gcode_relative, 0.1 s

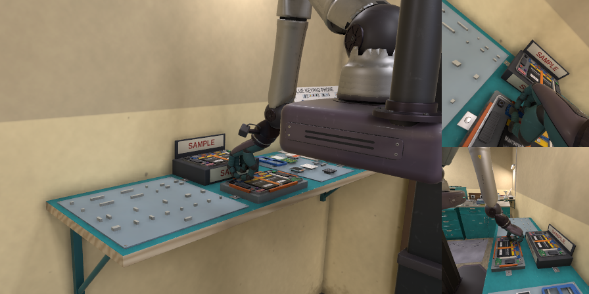R 496 -134 18, 0 0 -100, 100 -2 0, 0, tips 17 36 106, 18 58 108, 7 43 74, -10 40 66, -22 39 60. Base. Camera -255 677 355, 70 -68 -21, -69 -72 3

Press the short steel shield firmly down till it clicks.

G91 G1 X0.1 Y0.1 Z-1.9
